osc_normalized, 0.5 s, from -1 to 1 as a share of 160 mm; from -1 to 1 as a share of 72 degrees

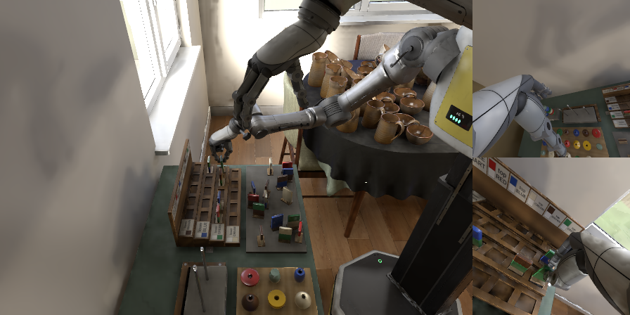R 587 -563 98, 1 0 -100, 89 -46 1, 0, tips 17 40 133, 19 59 135, 7 48 68, -12 46 61. L 648 -88 599, 0 0 -100, -100 0 0, 104, tips 9 10 133, 25 -112 135, 6 -113 135, -11 -113 131. Base. Camera 898 336 888, -30 -71 -64, -91 41 -3

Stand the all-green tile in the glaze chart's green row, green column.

[0.000, 0.002, -0.009, -0.006, 0.001, -0.007, 0.99, 0.000, 0.000, 0.000, 0.000, 0.000, 0.000, 0.000, 0.000, 0.000, 0.000, 0.000, 0.000, 0.000, 0.000, 0.000, 0.000, 0.000, 0.000, -1.00, 0.000, 0.000, 0.000, 0.000, 0.000, 0.000, 0.000, 0.000, 0.000, 0.000, 0.000, 0.000, 0.000, 0.000, 0.000]
